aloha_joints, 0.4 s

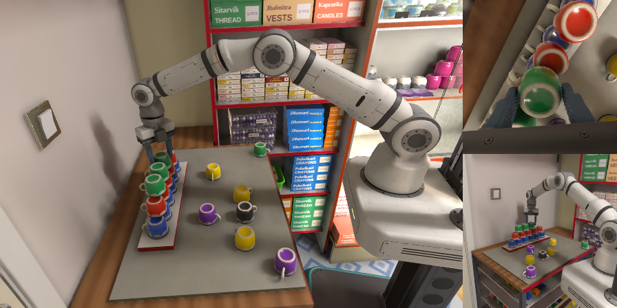R joints -2 56 57 0 68 41, 767 22 970, -1 0 -100, -63 -78 0, 55. Torso joints 539. Base. Camera 366 706 1441, 20 -83 -53, -98 -21 -4
[-0.031, 0.975, 0.994, 0.001, 1.180, 0.713, 0.50, 0.539, 0.000, 0.000, 0.000]

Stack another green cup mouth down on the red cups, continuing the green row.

[-0.031, 0.975, 1.000, 0.001, 1.169, 0.713, 0.63, 0.539, 0.000, 0.000, 0.000]
